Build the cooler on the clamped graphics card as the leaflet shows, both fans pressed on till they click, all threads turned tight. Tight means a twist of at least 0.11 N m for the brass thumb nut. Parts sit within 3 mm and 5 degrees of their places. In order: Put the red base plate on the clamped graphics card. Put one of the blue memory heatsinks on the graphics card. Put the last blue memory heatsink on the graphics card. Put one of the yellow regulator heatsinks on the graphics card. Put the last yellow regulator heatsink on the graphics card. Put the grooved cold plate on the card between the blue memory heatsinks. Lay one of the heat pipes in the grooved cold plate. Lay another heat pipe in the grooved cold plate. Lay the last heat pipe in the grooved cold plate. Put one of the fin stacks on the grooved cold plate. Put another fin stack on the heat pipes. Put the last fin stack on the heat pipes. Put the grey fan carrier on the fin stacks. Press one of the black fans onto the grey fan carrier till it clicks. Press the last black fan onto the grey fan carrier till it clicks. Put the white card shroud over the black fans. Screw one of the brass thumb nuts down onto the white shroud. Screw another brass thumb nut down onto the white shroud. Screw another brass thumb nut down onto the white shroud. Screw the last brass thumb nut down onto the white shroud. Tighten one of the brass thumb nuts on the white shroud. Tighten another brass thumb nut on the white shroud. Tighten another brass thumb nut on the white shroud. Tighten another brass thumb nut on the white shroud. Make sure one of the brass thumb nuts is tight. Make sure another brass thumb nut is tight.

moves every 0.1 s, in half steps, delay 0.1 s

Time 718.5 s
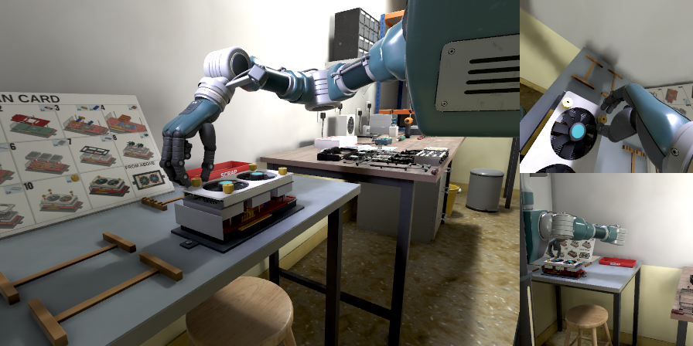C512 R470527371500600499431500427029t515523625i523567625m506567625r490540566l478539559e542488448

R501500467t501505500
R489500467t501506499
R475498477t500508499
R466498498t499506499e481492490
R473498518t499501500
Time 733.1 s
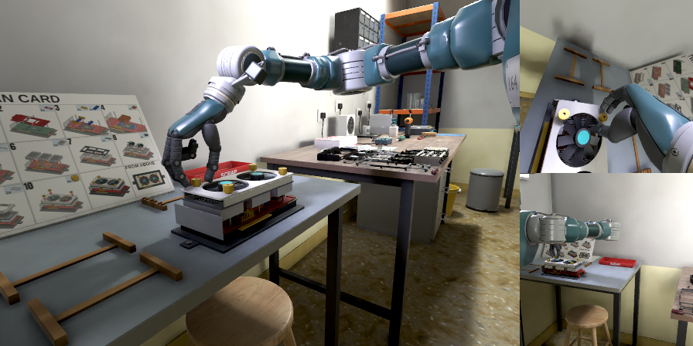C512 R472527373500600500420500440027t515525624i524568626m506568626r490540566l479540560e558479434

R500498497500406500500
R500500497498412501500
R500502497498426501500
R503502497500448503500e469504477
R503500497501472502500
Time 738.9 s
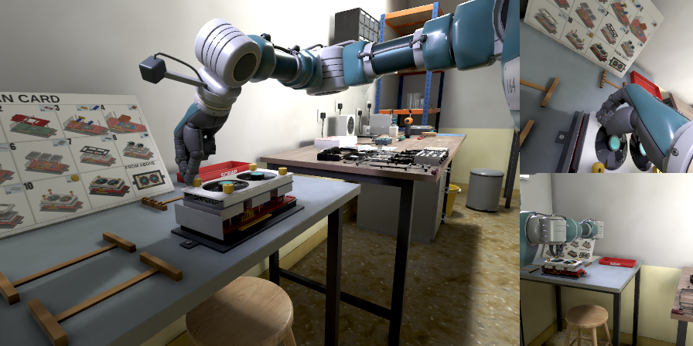C512 R470527373498600500441499581000t526546620i523554625m505556625r490543556l478542551e538479417

R506500495502528499500t492511495e482484479
Rt492510496m500490495e491492489
Rt492507497i499492497m499490495
Rt492505499i499493498m499491496
Rt492503499m500492496
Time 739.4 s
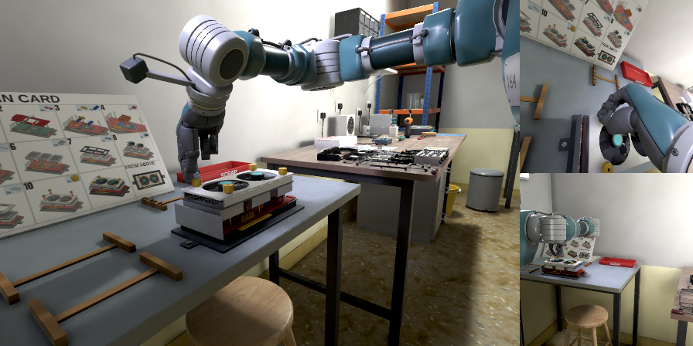C512 R470527374498600500455499589000t525547620i523555625m506556625r490543556l478542551e536476414

R500500497500500500500i499492497
Rm500491496
R503500497
Rm499493497
R500500497500500500500
hold
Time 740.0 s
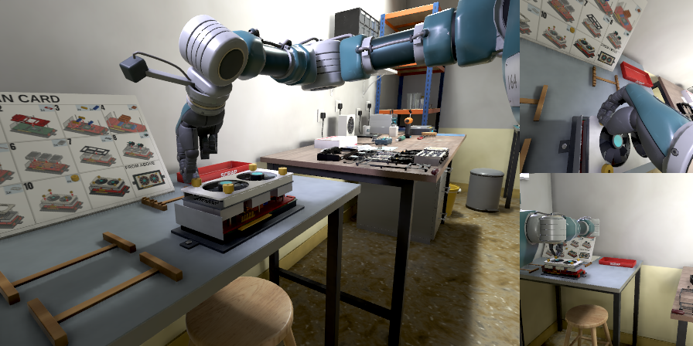C512 R470527374497600500455498589000t524546621i523555625m506555625r490543556l478542551e536476414

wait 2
Ri499493497
R500500497500500500500t494504498
Ri499494498
hold
Rt495503498
Rt495503498
Rt494499499i499497498m500498498r500500501l500500501
Rt494489502i500506500m500506500r500499502l501499504
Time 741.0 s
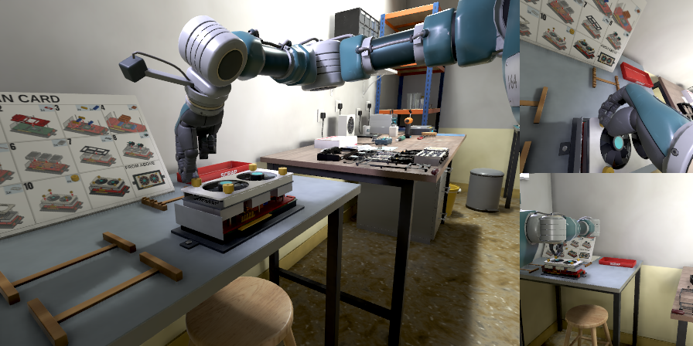C512 R469527374496600500455498589000t521545620i524555625m506553624r490543556l478542551e536476415

Rt493480503i501514501m500513501r500496506l501498507
Rt494478504i501514501m500514501r500498505l500499504
Rt494480504
R504502499t495486503i500503500r500500502l500500502
Rt499497501r500500502
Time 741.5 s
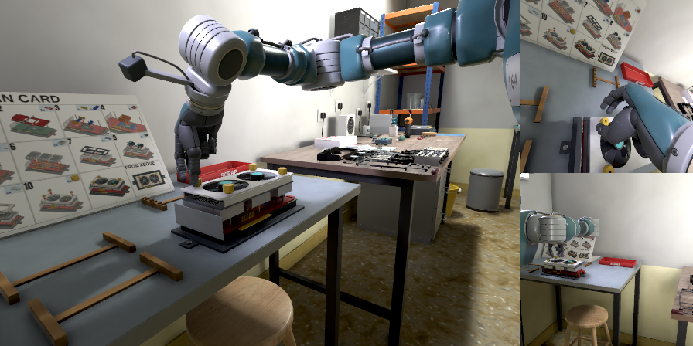C512 R469527374496600500455498589032t514521624i524570626m506568625r490540562l478540557e536477414

Rt500503500i499499500r500500502
R505500496500470494500r500500502
R512500492502430493500t501504500r500500502l501499501
R513500494502404496500r500500502e559486565
R510500496499398498500i500499499e569488567
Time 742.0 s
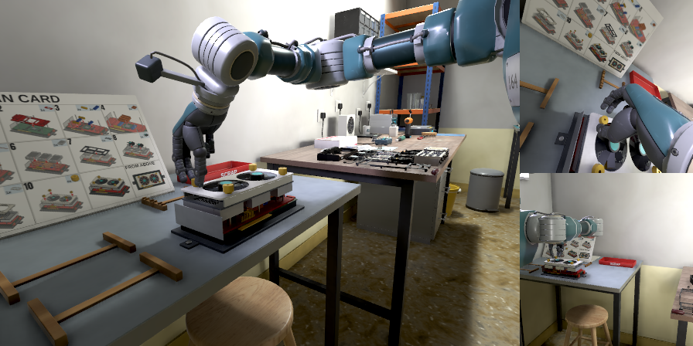C512 R471527373499600500425499566028t515525624i523569626m506568625r490540566l479539559e542475422

R505498496499396498500e571490563
R502498496500396500500
R502500496498398501500
R500498497498400501500e546488531
R500498500497404500500
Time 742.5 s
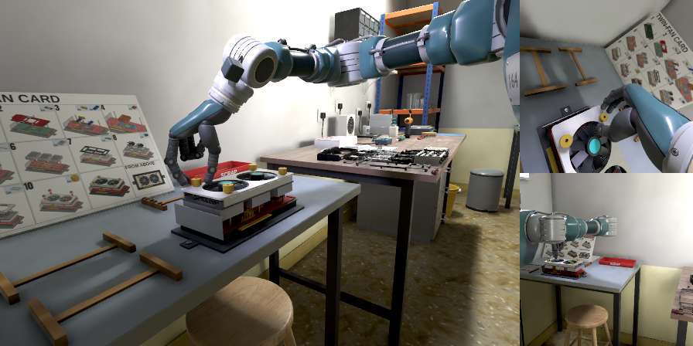C512 R472527373500600500401500485027t515525624i523568625m506568625r490540566l479539560e557473433

R499498498498410501500
R499500498498414501500
R500498497498416501500
R500498497500414500500
R502500499500422500500
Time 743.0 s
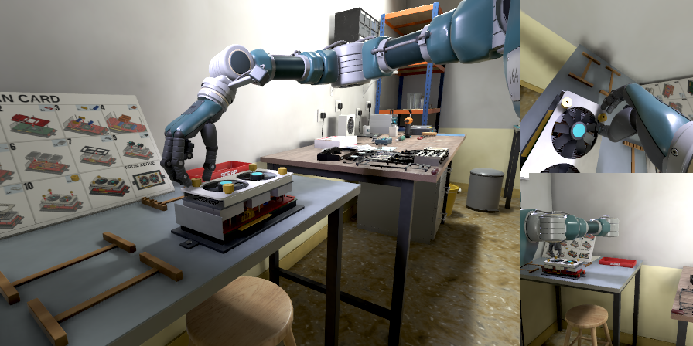C512 R471527373500600500438500422027t515525624i523568625m506568625r490540566l479539560e556475432

R502500496500434500500
R503502497500458500500
hold
R502500499500496500500
hold
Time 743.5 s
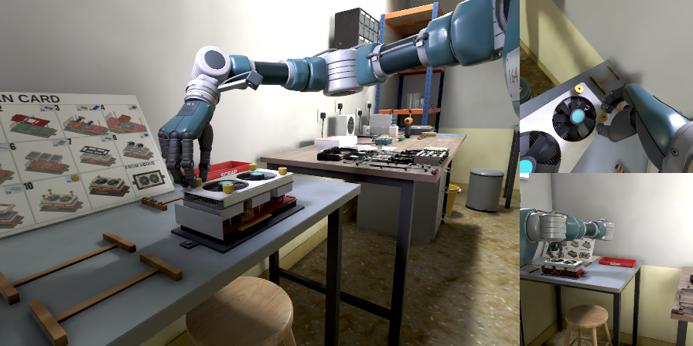C512 R472527373500600500466500406027t515525624i523568625m506568625r490540566l479539560e551479429

hold
Rt500504500i500498501m500497501
Rt500505500i500496500m500496500
Rt500505500i500495500m500495500
Rt500505500i500494500m500495500
Rt500505500m500495500
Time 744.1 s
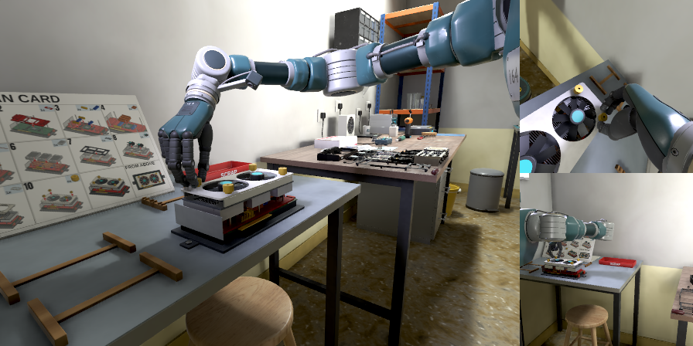C512 R471527373500600500465500406018t515530624i523563625m506563625r490540566l479539560e551479429

R502498499500504500500t500505500i500495500m500495500
R500500497500524500500t500502500i500499500m500499500
R500500497500548500500t501509497i499496498m500497498r500500499l500500499
R500500497501568502500t502520492i498491496m500492496r500500497l500500497
R502500496501576502500t503522491i498490496m500492496l501500497
